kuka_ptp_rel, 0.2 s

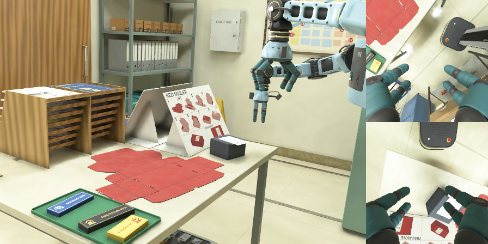R joints 50 65 -59 109 81 -83 -52, 439 -266 153, 0 17 -99, -1 99 17, 63, tips 19 -38 123, 19 41 127, -19 41 127, -19 -41 127. L joints 141 64 -124 113 113 -95 64, 413 287 376, 0 0 -100, -93 -36 0, 63, tips 19 38 123, 19 -41 127, -19 -41 127, -19 40 126. Torso joints 773. Base. Camera 458 1392 516, 19 -95 -23, -98 -21 5

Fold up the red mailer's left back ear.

R: GRIP(40.1)
R: SET_thumb({thumb_x 0.0, thumb_y 2.3, thumb_z -1.5})
R: SET_index({index_x 0.0, index_y -10.1, index_z -7.3})
R: SET_middle({middle_x 0.0, middle_y -10.1, middle_z -7.3})
R: SET_ring({ring_x 0.0, ring_y 10.1, ring_z -7.3})
L: PTP_REL {A1 -5.76, A2 1.51, A3 0.02, A4 2.43, A5 -4.74, A6 5.31, A7 -18.55}
L: GRIP(42.0)
L: SET_thumb({thumb_x 0.0, thumb_y -2.3, thumb_z -1.8})
L: SET_index({index_x 0.0, index_y 6.3, index_z -3.7})
L: SET_middle({middle_x 0.0, middle_y 6.3, middle_z -3.7})
L: SET_ring({ring_x 0.0, ring_y -5.5, ring_z -2.5})
